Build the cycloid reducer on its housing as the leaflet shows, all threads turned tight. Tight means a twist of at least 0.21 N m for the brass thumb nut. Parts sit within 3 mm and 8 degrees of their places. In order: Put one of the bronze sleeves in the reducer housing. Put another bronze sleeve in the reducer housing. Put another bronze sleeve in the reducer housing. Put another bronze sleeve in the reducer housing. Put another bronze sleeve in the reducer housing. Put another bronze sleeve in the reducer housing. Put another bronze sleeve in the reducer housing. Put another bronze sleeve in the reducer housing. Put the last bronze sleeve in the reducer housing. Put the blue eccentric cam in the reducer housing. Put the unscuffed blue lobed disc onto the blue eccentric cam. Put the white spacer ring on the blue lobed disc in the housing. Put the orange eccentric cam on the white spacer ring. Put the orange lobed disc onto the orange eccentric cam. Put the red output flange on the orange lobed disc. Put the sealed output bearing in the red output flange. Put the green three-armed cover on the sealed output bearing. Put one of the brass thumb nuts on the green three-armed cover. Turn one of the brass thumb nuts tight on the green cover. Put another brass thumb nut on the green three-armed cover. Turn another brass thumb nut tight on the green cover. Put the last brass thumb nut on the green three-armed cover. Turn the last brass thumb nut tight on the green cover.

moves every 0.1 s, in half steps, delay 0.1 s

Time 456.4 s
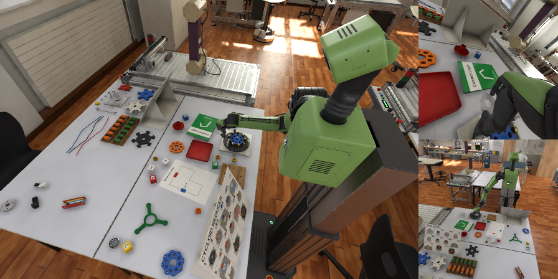C548 R528736479500600500464500593025t518519607i516574608m506545565r490542558e610680441

Rt499504499 B500500460
B500500468
B500500475
R497500501 B500500483
B500500490
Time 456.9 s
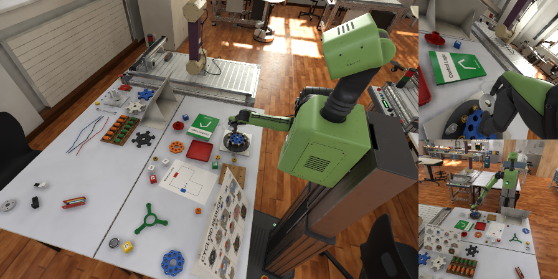C548 R546736487500600500477500597025t517519607i516574608m506545565r490542558e622680438

hold
R498498499
hold
hold
hold
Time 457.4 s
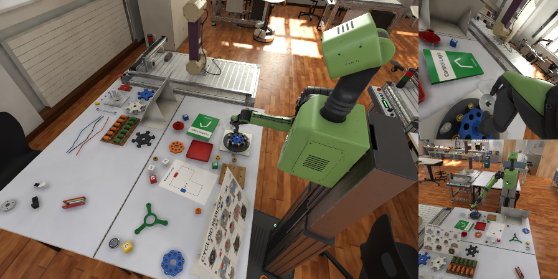C548 R548736488500600500479500598025t517519607i516574608m506545565r490542558e624680438

R509512494500494500500
R518526488500488500500
R528544483500482500500
R534554482500478500500
R531554482500480500500
R520542487500484500500
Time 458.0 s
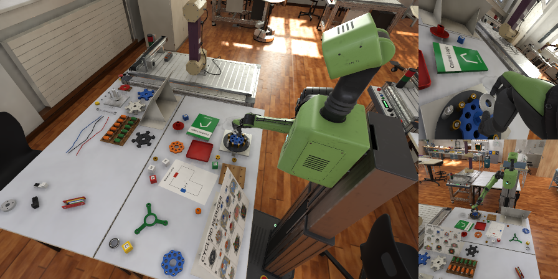C548 R553744485500600500468500595025t517519607i516574608m506545565r490542558e629679435

R508524491500490500500
R502510497
hold
hold
R500502500502492501500
